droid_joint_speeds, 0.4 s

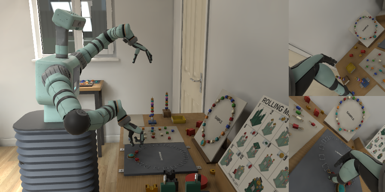R joints 34 66 -52 133 55 -104 123, 399 -257 45, 0 0 -100, 95 -33 0, 13, tips 12 22 105, 13 58 105, 6 37 62. L joints 119 70 -78 116 118 -100 105, 457 134 392, 0 0 -100, -100 0 0, 81, tips 13 10 103, 18 -89 104, 3 -90 105. Torso joints 268. Base. Camera 352 -1386 567, 7 97 -24, 100 -8 -1

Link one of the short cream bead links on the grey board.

[0.31, -0.73, -0.21, -0.17, 0.19, -0.70, 0.31, 0.83, 0.000, 0.000, 0.000, 0.000, 0.000, 0.000, 0.000, 0.000, 0.000, 0.00, 0.00, 0.00, 0.01, 0.00, 0.00, 0.00, 0.00, 0.000, 0.000, 0.000, 0.000, 0.000, 0.000, 0.000, 0.000, 0.000, 0.001, 0.000, 0.000, 0.000]
